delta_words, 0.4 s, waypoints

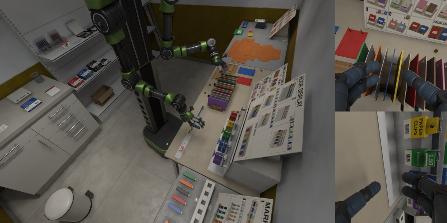R 117 872 567, 73 54 -41, 47 -84 -27, 31, tips 0 -25 145, 12 24 146, -12 23 146. L 370 781 1016, 60 77 -24, -37 0 -93, 36, tips 0 27 145, 12 -26 147, -12 -26 147. Base. Camera 996, -9 77 63, 99 12 0

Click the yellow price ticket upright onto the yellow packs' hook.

R left 52 down 35 away 20 tipaway 15 tipleft 26 close 1t500499500i500500500m500501500 L right 0 open 1t500500500i500500500m500500500 B500500500
